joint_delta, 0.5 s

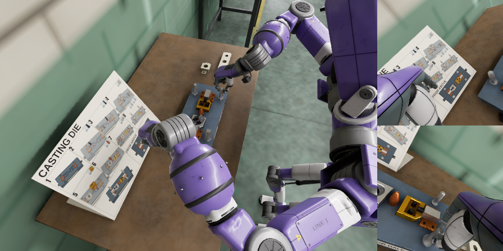R joints 137 56 -101 130 61 -83 87, 490 -175 100, 0 0 -100, 98 -19 0, 3, tips 15 34 124, 16 60 125, 7 45 62, -10 43 56. L joints 128 50 -77 90 84 -73 17, 612 202 193, 0 1 -100, -91 41 0, 71, tips 15 12 123, 15 -105 124, 6 -44 74, -10 -40 66. Torso joints 352. Base. Camera 409 494 792, 19 -54 -82, -95 -31 -2

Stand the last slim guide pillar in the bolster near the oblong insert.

R487500495501484505506497t501512496i502488496m500499501r500500500 L500499500499500500500501t500500500i500500500m500500500r500500500 B500500500
